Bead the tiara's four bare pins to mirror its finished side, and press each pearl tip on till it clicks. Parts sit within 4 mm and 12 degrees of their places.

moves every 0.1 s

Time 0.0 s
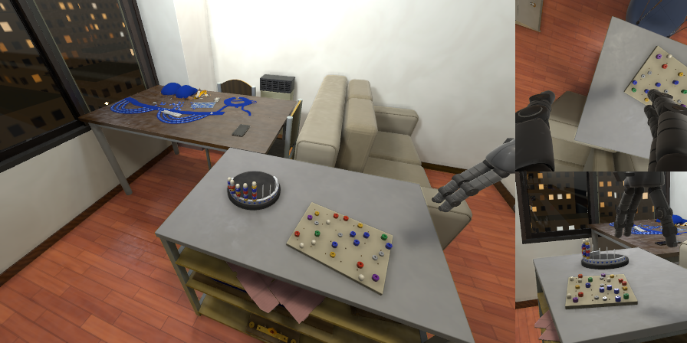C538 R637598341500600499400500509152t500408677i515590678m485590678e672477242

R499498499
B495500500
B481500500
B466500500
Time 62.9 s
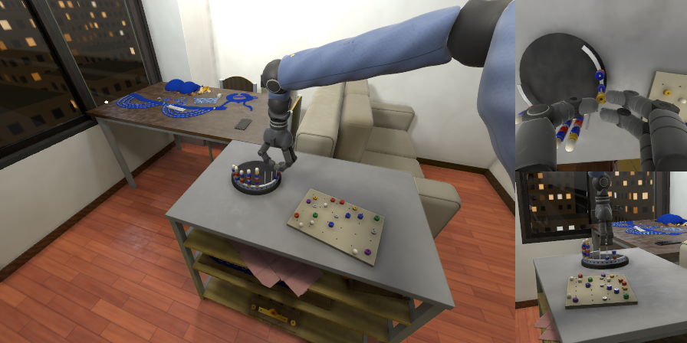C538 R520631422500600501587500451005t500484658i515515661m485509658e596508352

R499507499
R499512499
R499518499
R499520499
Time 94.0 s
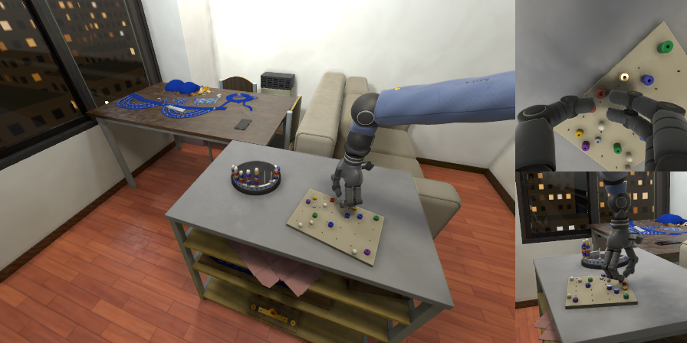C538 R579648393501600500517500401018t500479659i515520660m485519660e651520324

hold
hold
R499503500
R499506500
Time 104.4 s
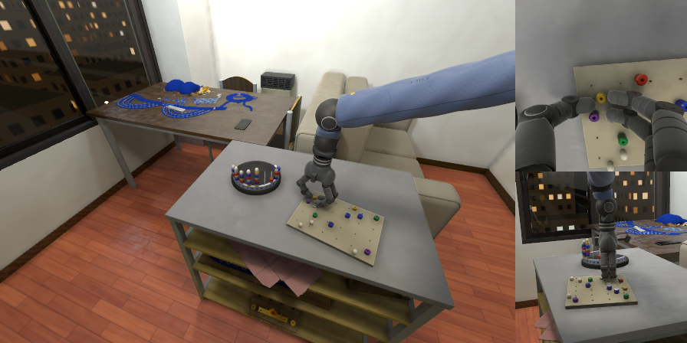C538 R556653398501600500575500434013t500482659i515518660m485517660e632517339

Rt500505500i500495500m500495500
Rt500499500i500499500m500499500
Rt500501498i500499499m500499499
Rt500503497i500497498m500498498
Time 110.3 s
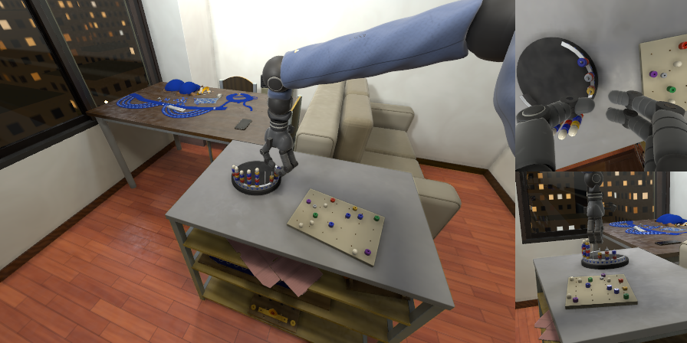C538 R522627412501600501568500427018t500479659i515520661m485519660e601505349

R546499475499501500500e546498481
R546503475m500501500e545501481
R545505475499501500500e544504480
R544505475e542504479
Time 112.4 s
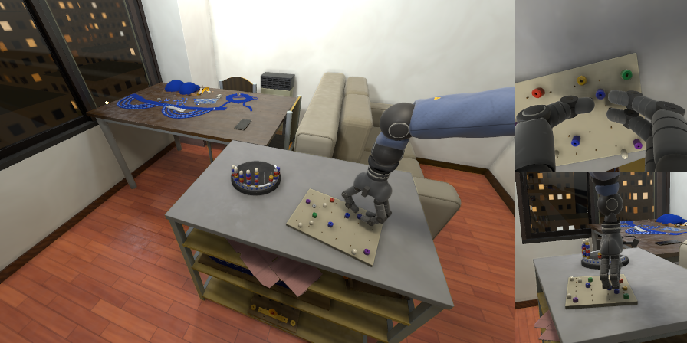C538 R591648374501600500564500423019t500478659i515520661m485520660e664517310

R499501500501506500500
R498504501501512500500
R498508500500512500500
R498508500500508500500
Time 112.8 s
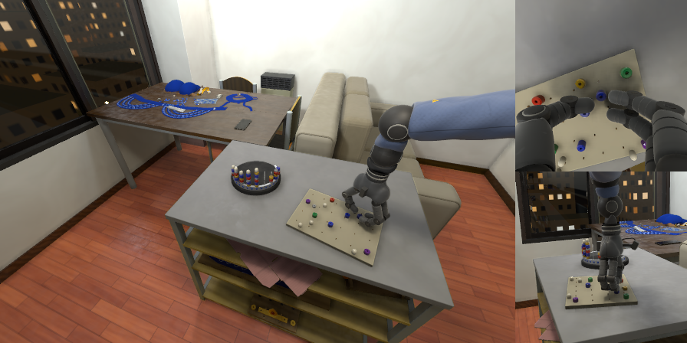C538 R590650375501600500554500416019t500478659i515520661m485520660e664519310

R499506500
hold
hold
hold
hold
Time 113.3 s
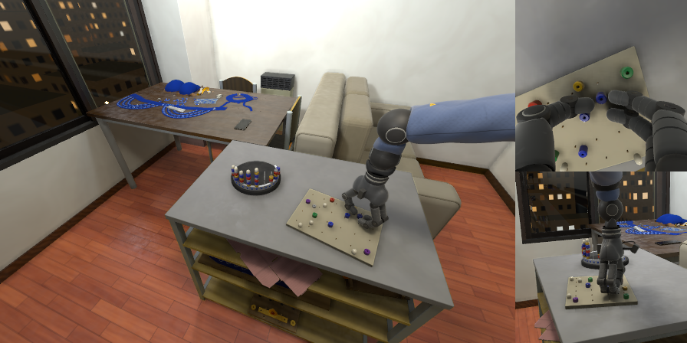C538 R590652375501600500551500414019t500478659i515520661m485520660e664520311

Rt500505500i500495499m500496500
R499499499m500495500
Rt500505500i500495500
Rt500504500i500495500m500495500
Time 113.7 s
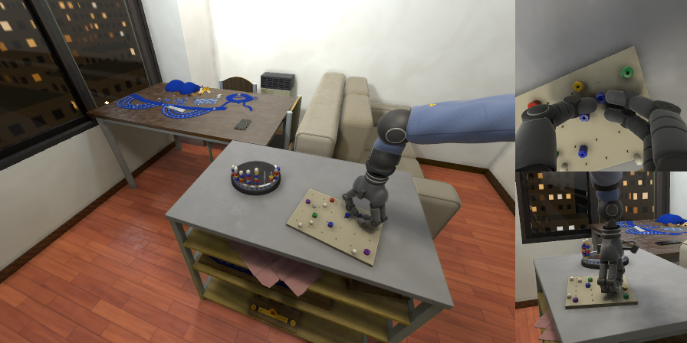C538 R590652375501600500551500414010t500483659i515515660m485515660e664520311

hold
Rt500500499i500499499m500500499
Rt500501498i500498498m500500499
Rt500503497i500496497m500499499
Rm500498499
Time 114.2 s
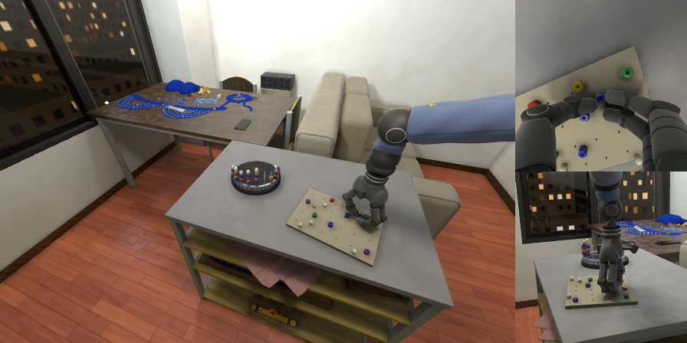C538 R590652375501600500551500414009t500483658i515515660m485513659e664520311

Rt500504498i500495498m500497499
hold
hold
R499493500t500505498
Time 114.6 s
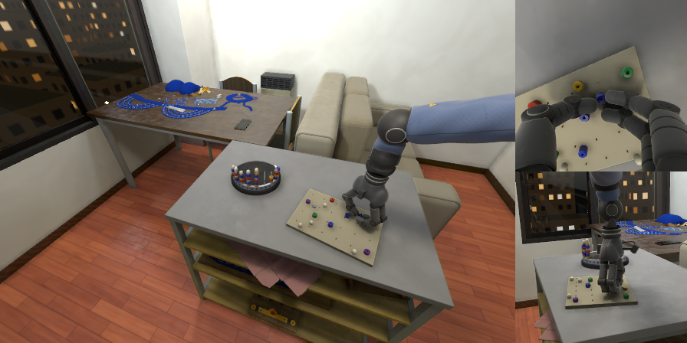C538 R590652375501600500551500414007t500484658i515515660m485511658e664520311

R498485500
R493474502e496485498
R486466505i500493497m500499500
R473464512500499500500
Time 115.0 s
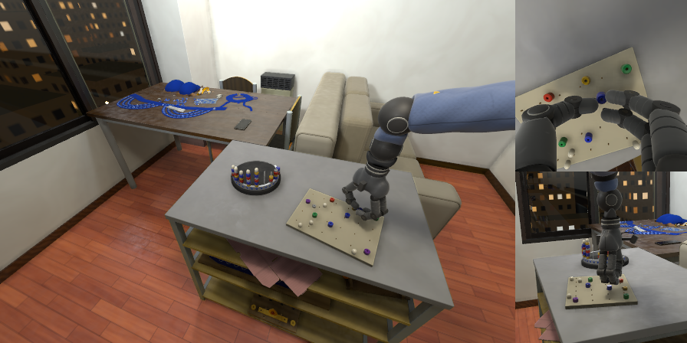C538 R588643376500600501551500414006t500484659i515516661m485511658e662514310

R461469519500498500500
R454478524500497500500
R452486524499497500500e461489534
R450489524500497500500e458490534
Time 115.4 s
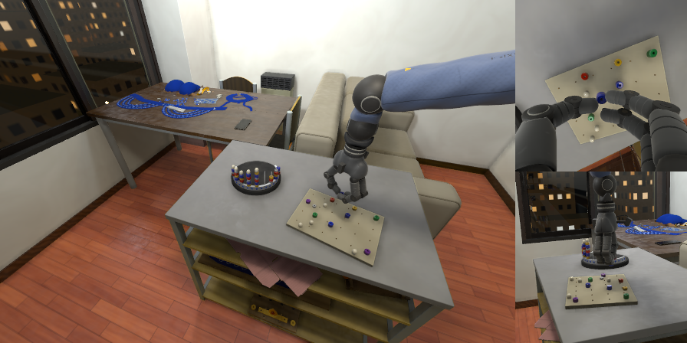C538 R570634385500600500554500416006t500484659i515516661m485510658e648508322

R449488525500496500500e458493532
R449489525500496500500e459496530
R451490525501497500500e459497528
R450489524501497500500e458497526
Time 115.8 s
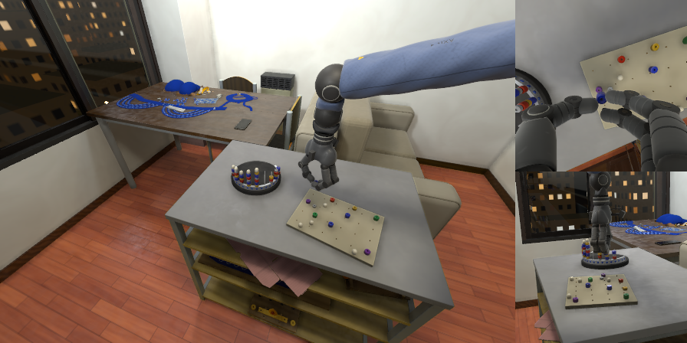C538 R549629396501600500559499419006t500484659i515516661m485510658e629505335

R450489524501497500500e457498524
R450489525501497501500e455499523
R451489525501497501500
R452491523500497500500
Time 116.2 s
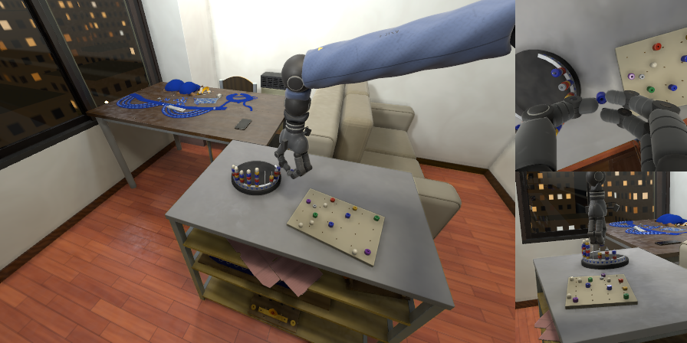C538 R529625407500600500562500422006t500484659i515516661m485510658e610503345

R455494522500498500500
R464499517501499500500
R476503511
R489503505
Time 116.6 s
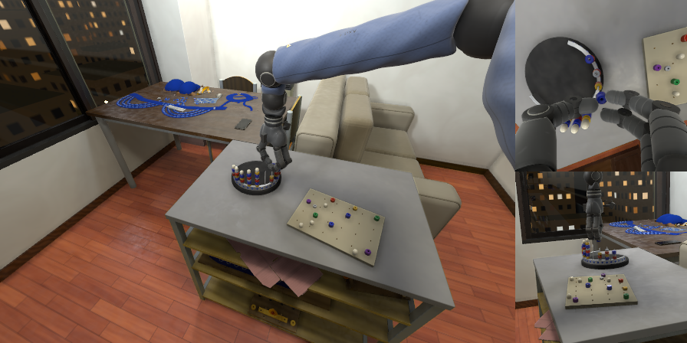C538 R514625415501600500564499423006t500484659i515516661m485510658e595504351

R497501501
hold
hold
hold
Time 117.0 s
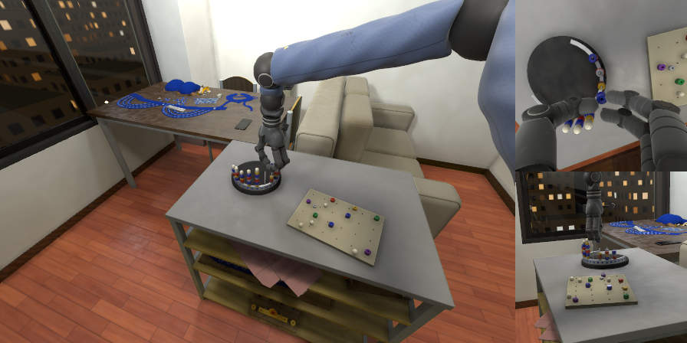C538 R513625415500600500564500423006t500484659i515516661m485510658e594505351

hold
R499499499
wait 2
R500505500
R501511501
R501513501
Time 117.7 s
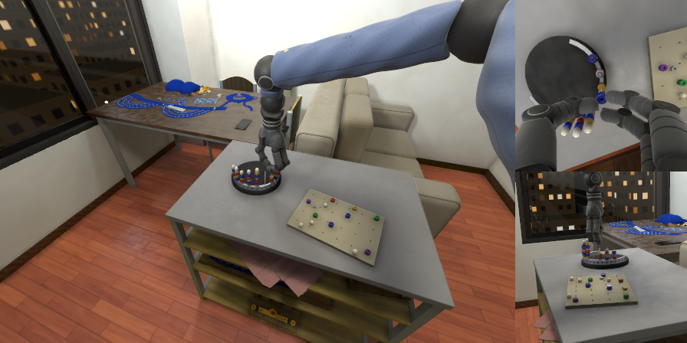C538 R514628416500600500564500423006t500484659i515516661m485510658e594507352

R500511500
R499509499e498506503
R499508499t500504498i500492496e498506503
R499510499e498509504
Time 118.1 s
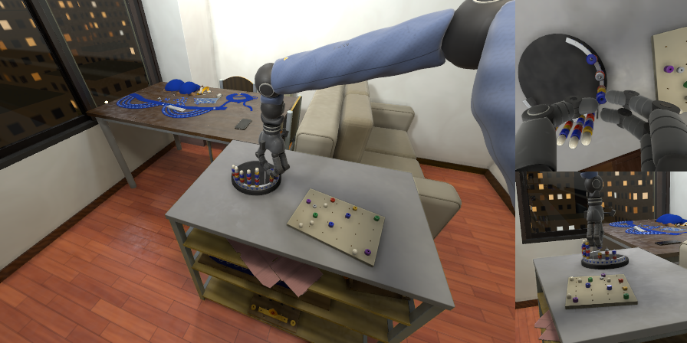C538 R514633416500600500564500423006t500484659i515515661m485510658e594509353

R499513499e499511504
R499509499
R499503499
hold
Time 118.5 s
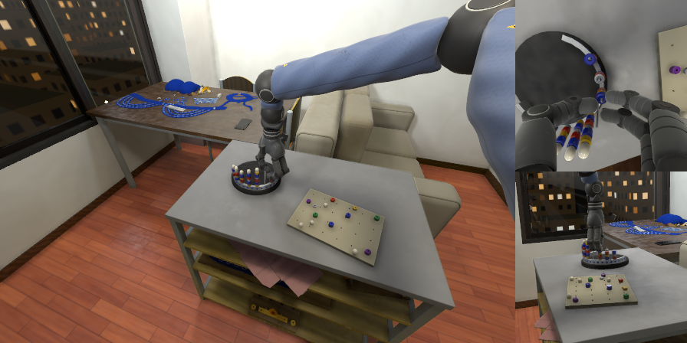C538 R514637416501600500564500423006t500484659i515515661m485510658e594511353

hold
Rt500502499i500496498
R499499500t500499500i500499500
Rt500498500i500502500m500502500
R499497499t500497500i500503500m500503500
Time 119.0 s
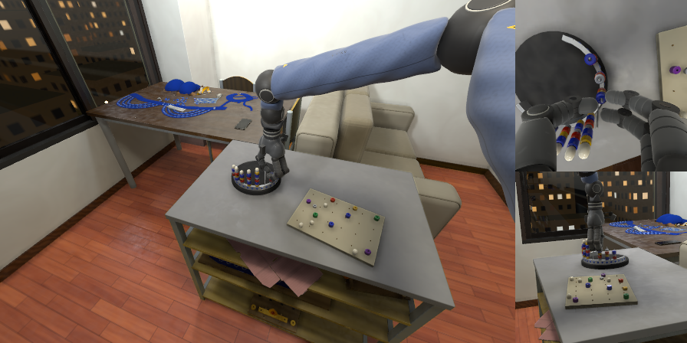C538 R514637416500600500564500423007t500483659i515515661m485510658e594511354

R499490499t500496500i500505500m500505500
R501483498t500496500m500507501
R511476494500501500500t500498500i500502500
R524475489500502500500m500504501
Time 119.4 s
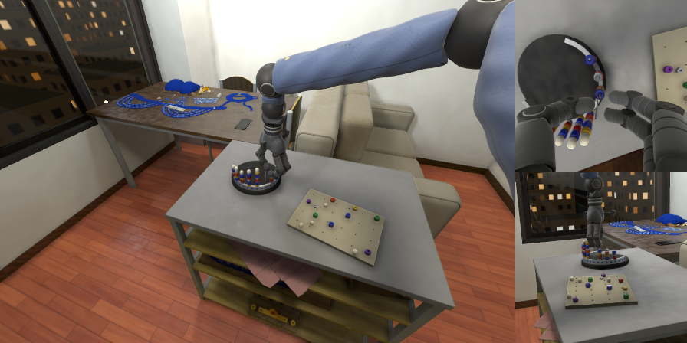C538 R516631415500600501564500423017t500479659i515520661m485517659e597508351

R538483484500504500500i500500499m500503501
R546495480499506500500e542497483
R549503479499507500500e544501482
R549505480500508500500e544504481
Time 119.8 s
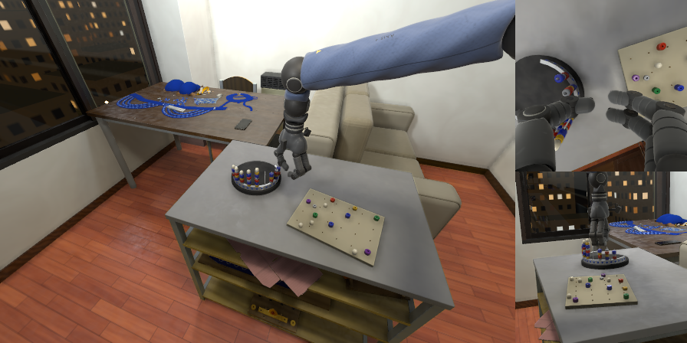C538 R534628408500600500557500418018t500479659i515520660m485519660e614505344

R547506480500509500500
R548506479499510500500
R548506479499510499500
R548506479500509499500e539507476
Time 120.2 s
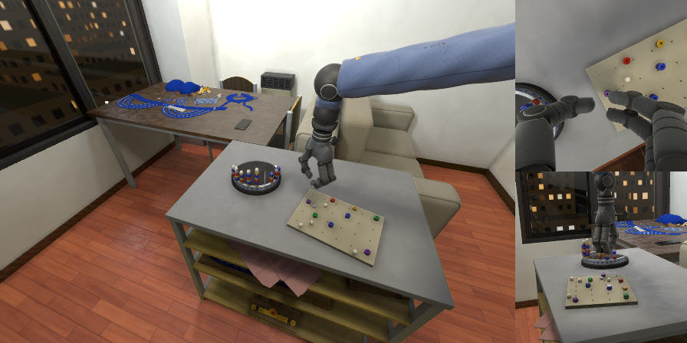C538 R554631400500600501545501411018t500479659i515520660m485519660e633508334

R549505479500509499500e539506473
R549505479499509500500e538508472
R547508480499509500500e537511472
R546512480500508499500e535513473
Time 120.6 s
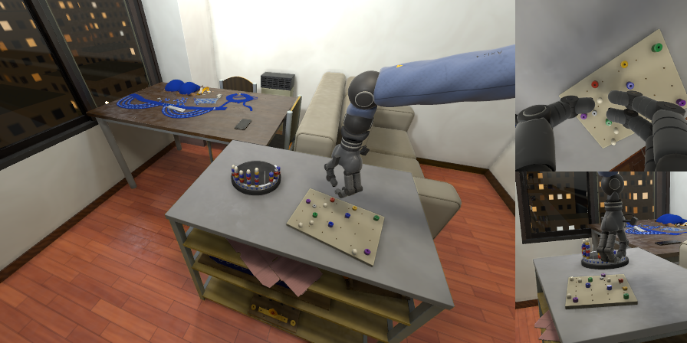C538 R575634391500600500533500406018t500479659i515520660m485519660e650510322

R539520483500505499500e529517479
R531527486499503499500e522520486
R518528492500502500500e512518494
R507521496500501500500e505514500
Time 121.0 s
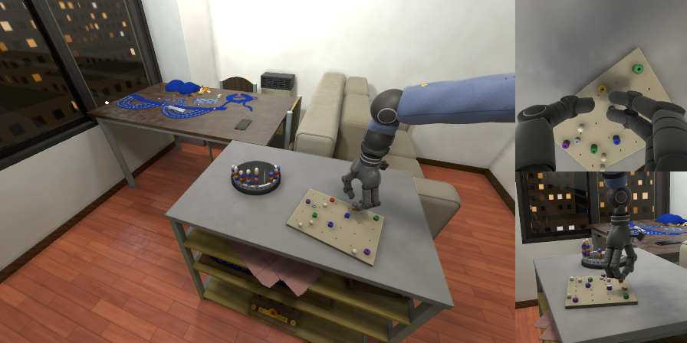C538 R588645385500600500528500404018t500479659i515520660m485519660e659517315

R501511498
R499503500
hold
hold
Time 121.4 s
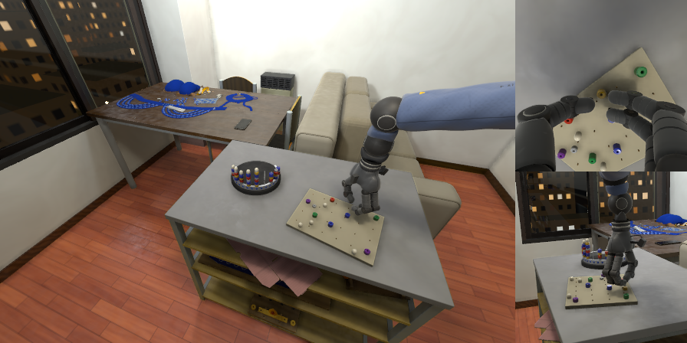C538 R589648385500600500527500404018t500479659i515520660m485519660e659519316

hold
R499503499500495499500
R499507498500490499500
R499510498500492500500
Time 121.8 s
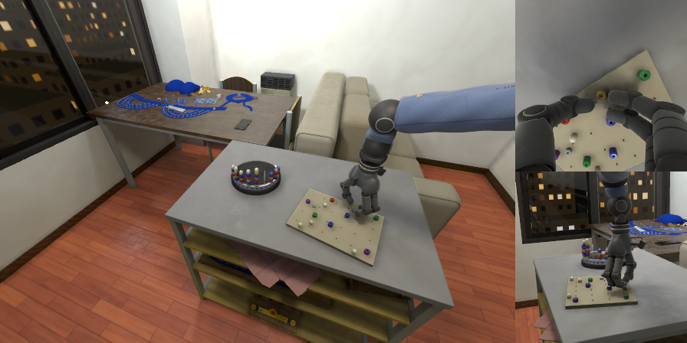C538 R589650385501600500536500407018t500479659i515520660m485519660e659519316

R499509499
R499506499501499500500
hold
hold
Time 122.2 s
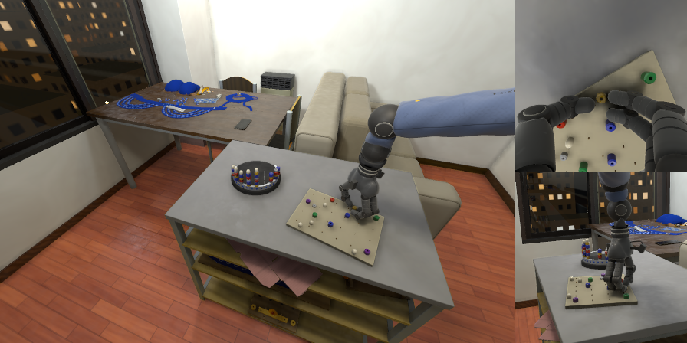C538 R589653385500600500537500407018t500479659i515520660m485519660e659521317

R499498500
R499499500
hold
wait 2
Rt500506499i500495500m500496500
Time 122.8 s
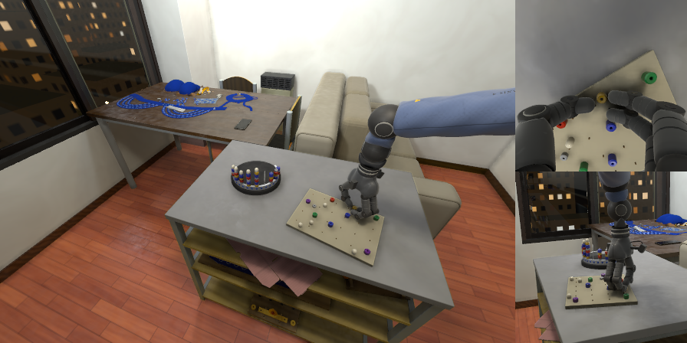C538 R589653385500600501537500407018t500479659i515520660m485519660e659521317

hold
Rm500495500
Rt500503500i500496500m500495500
Rt500499500i500499500m500500499
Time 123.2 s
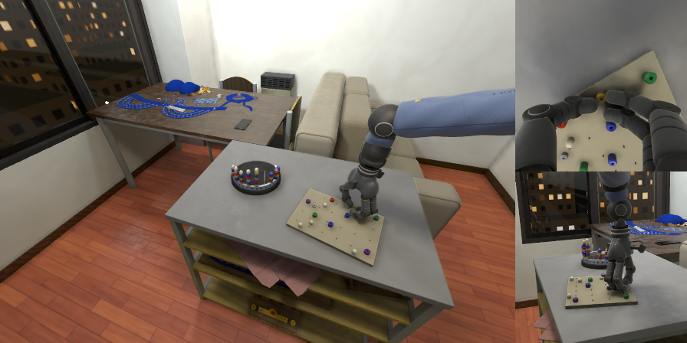C538 R589653385500600501537500407008t500484659i515515660m485514660e659521317

Rt500501498i500498498m500500499
Rt500503497i500497498m500500499
hold
Rt500504499i500496499m500498500
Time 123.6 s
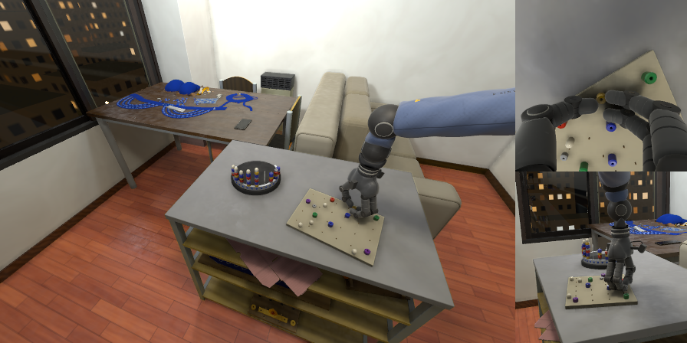C538 R589653385500600501537500407008t500484657i515515660m485514659e659521317

hold
Rm500498500
Ri500495498
Rt500504498m500498499
R499496499i500494497
R499490499
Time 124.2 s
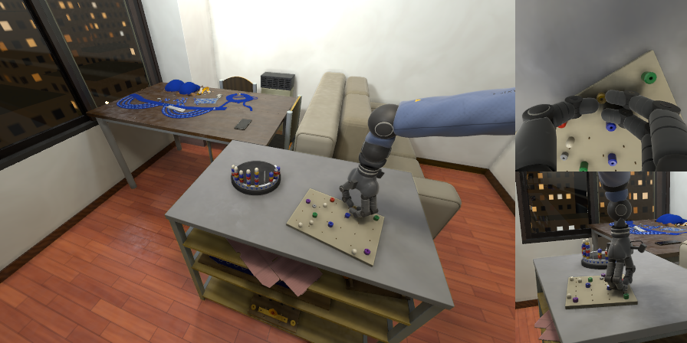C538 R589653385500600501537500407006t500485658i515516660m485511658e659521317

R495480500
R490469502500499500500e493485501
R479463506499498500500e485479507
R465464510499497500500e476479516
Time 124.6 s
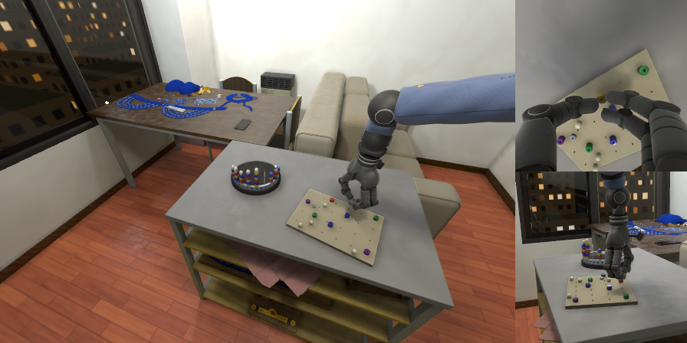C538 R585642387500600500538500408006t500485658i515516660m485511658e656515317

R454472513500496499500
R449479516500496499500
R448485515500495500500
R446487516500494500500e461492528
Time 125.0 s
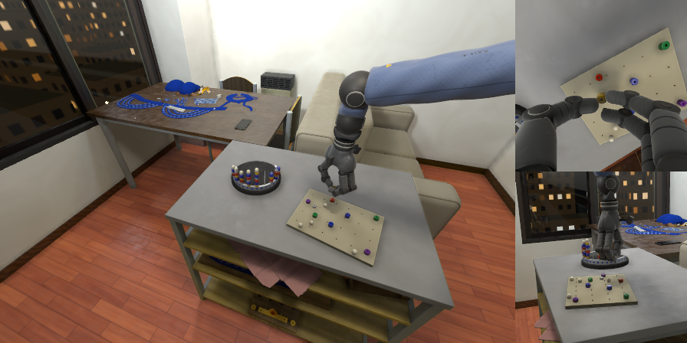C538 R565633393501600500544500410006t500485658i515516660m485511658e642509328

R446487515500494500500e458491527
R445486516500494500500e458493526
R446486516500495501500e458495524
R446487516501495501500e457495522
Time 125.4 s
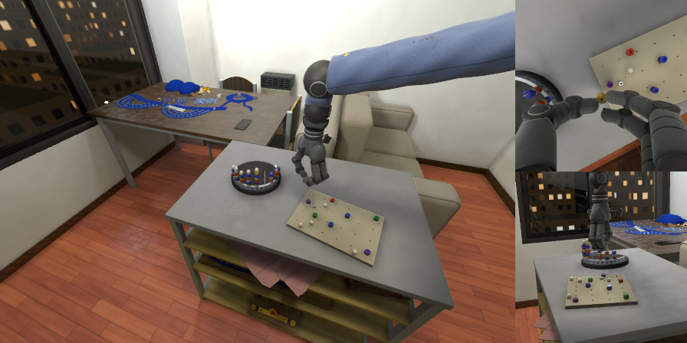C538 R543628400501600500551499414006t500485658i515516660m485511658e623505339

R446487515501495500500
R447487515501495500500
R448488515500495500500
R449490515500496501500
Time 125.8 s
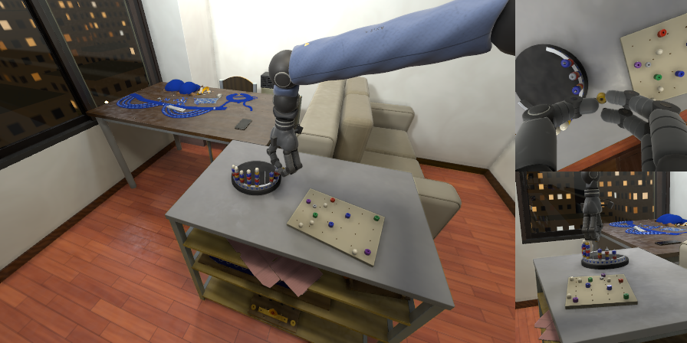C538 R520622407501600500558499418006t500485658i515516660m485511658e604502347

R456494513501497501500e461501513
R468500509
R481503505
R493503501500500500500
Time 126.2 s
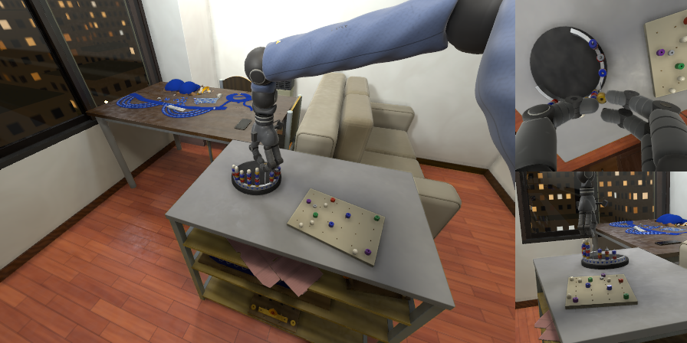C538 R506622411500600500560500420006t500485658i515516660m485511658e591502351

hold
hold
hold
hold
hold
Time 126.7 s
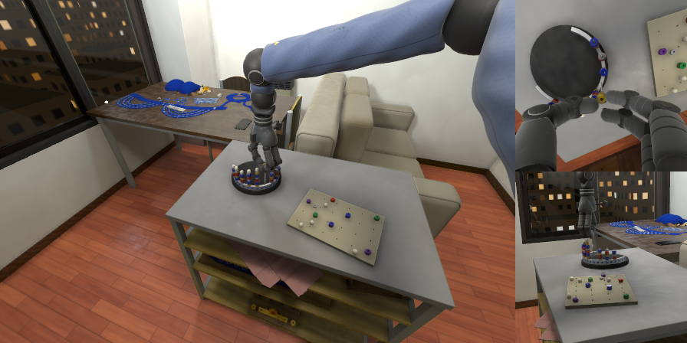C538 R506622411500600500560500420006t500485658i515516660m485511658e590503351

hold
R500505500
R501511501
R501513501
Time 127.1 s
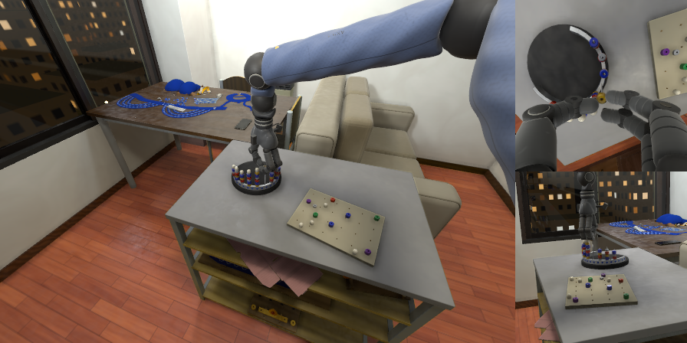C538 R507626412500600500560500420006t500485658i515516660m485511658e591504352

R500511500
R499509499
R499509499
R499514499
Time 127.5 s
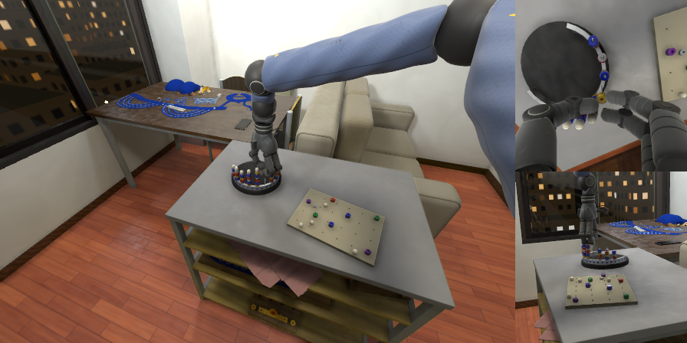C538 R507630412501600500560500420006t500485658i515516660m485511658e591507353

R499521499
R499526499
R499527499
R499524499e498515506
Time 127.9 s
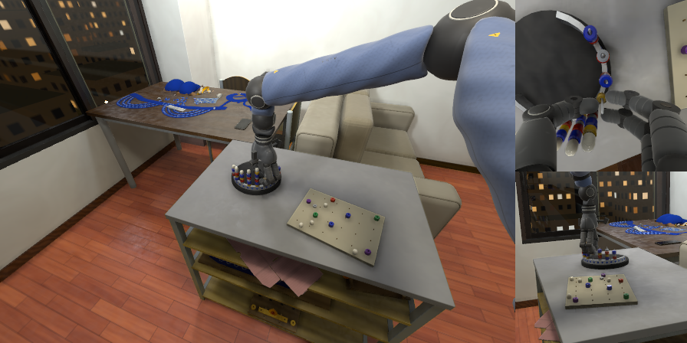C538 R507642412501600500560499420006t500485658i515516660m485511658e590514356

R499519499
R499510499
R499503499
hold
hold
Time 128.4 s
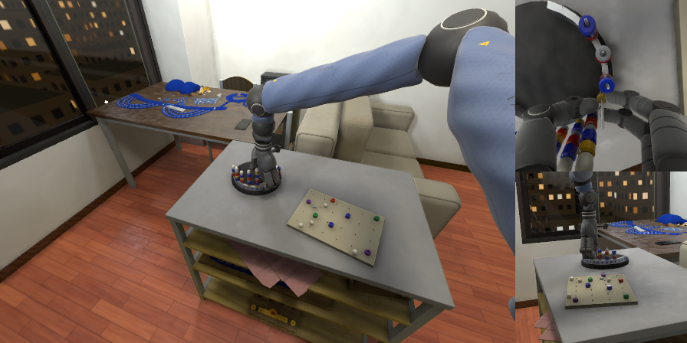C538 R507646412501600500560500420006t500485658i515516660m485511658e590517357

Rt500502499i500497498
R499499499t500499500i500499500
Rt500498500i500502500m500502500
R499497499t500497500i500503500m500503500
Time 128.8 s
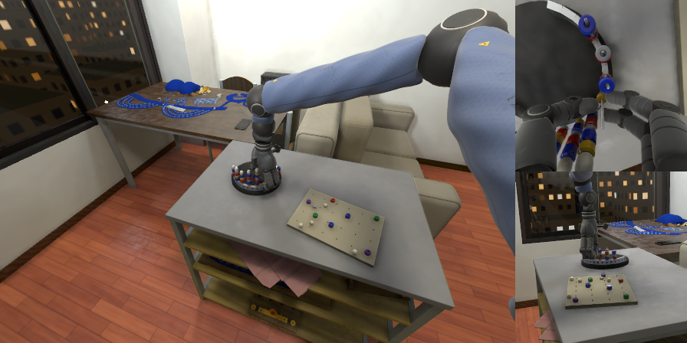C538 R507646412501600500560500420007t500484658i515516660m485511658e590517357

R499490499t500496500i500505500m500505500
R499481499t500496500i500503500m500506501
R499467499t500497500m500506501
R501456499m500504502
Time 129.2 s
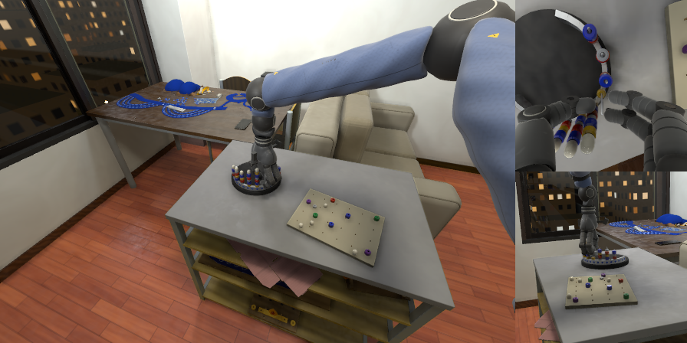C538 R507639412500600500560500420016t500480658i515520660m485517658e590513355

R510454494
R521461489e521476484
R534478482m500501500
R543495478
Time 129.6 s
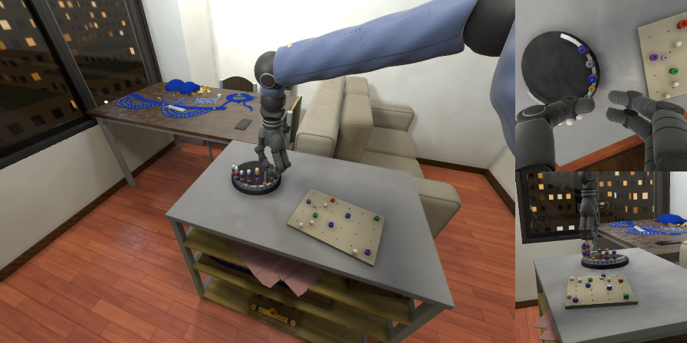C538 R515623408500600501560500420018t500479658i515520660m485519660e600502349

R547505476
R548508476
R547509475e544504480
R547508475e543503478
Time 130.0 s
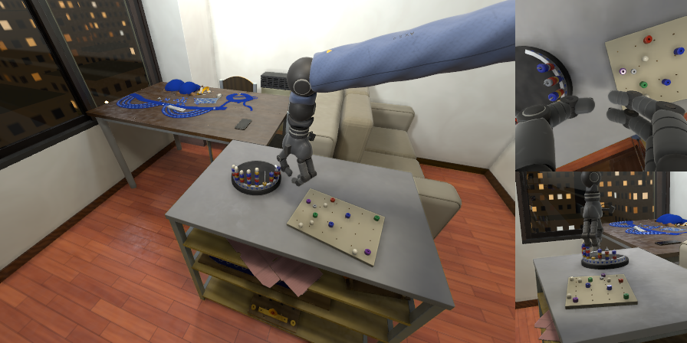C538 R536627398500600501560500420018t500479658i515520660m485520660e620503340

R546507475e542505477
R547508475e543507475
R548509475e542508474
R547509476e541509473
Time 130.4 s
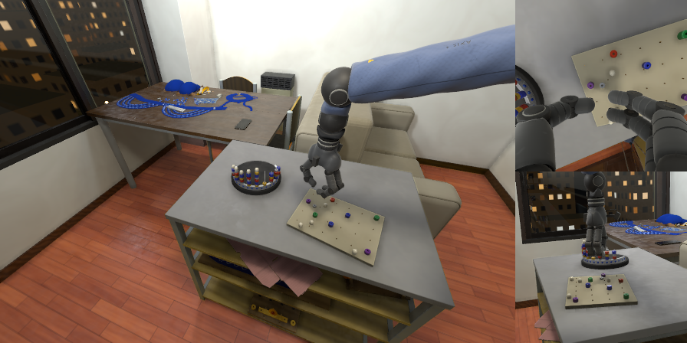C538 R556631387500600501560500420018t500479658i515520660m485520660e638505329

R547511476e541511471
R545514477e537513472
R539522480e531517478
R530529484e525521485
